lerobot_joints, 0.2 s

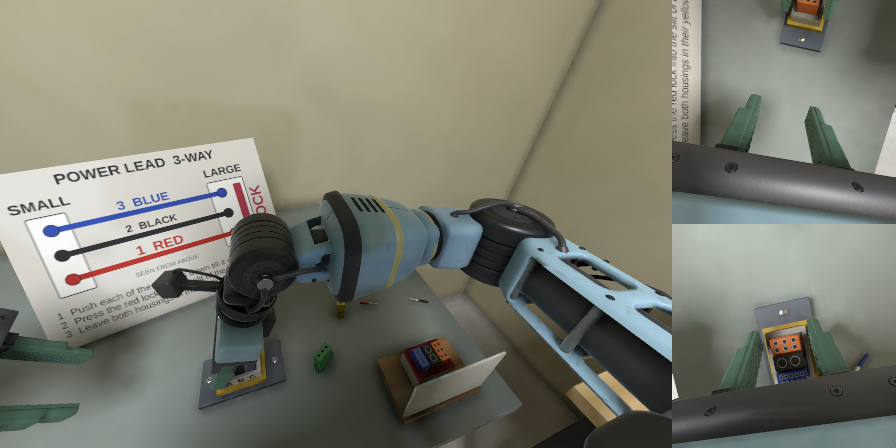R joints 118 16 -84 105 -94 70 -1, 442 83 53, 0 44 -90, 100 1 0, 46. L joints 136 72 -91 131 -78 68 -31, 430 226 120, 20 -42 -89, -98 -4 -20, 46. Torso joints 307. Base. Camera 228 -26 424, 77 -24 -59, -30 -95 0
{"right_j1.pos": 117.5, "right_j2.pos": 15.8, "right_j3.pos": -83.7, "right_j4.pos": 105.4, "right_j5.pos": -94.0, "right_j6.pos": 69.9, "right_j7.pos": -1.3, "right_grip.pos": 42, "left_j1.pos": 135.8, "left_j2.pos": 72.3, "left_j3.pos": -90.7, "left_j4.pos": 131.3, "left_j5.pos": -77.7, "left_j6.pos": 68.2, "left_j7.pos": -30.9, "left_grip.pos": 42, "t1.pos": 307.2, "forward.pos": 0.0, "left.pos": 0.0, "turn_left.pos": 0.0}

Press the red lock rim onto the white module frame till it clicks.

{"right_j1.pos": 118.2, "right_j2.pos": 15.8, "right_j3.pos": -83.1, "right_j4.pos": 105.5, "right_j5.pos": -93.2, "right_j6.pos": 70.6, "right_j7.pos": -1.2, "right_grip.pos": 42, "left_j1.pos": 135.8, "left_j2.pos": 72.4, "left_j3.pos": -90.7, "left_j4.pos": 131.3, "left_j5.pos": -77.7, "left_j6.pos": 68.2, "left_j7.pos": -30.9, "left_grip.pos": 42, "t1.pos": 307.2, "forward.pos": 0.0, "left.pos": -0.1, "turn_left.pos": 0.0}
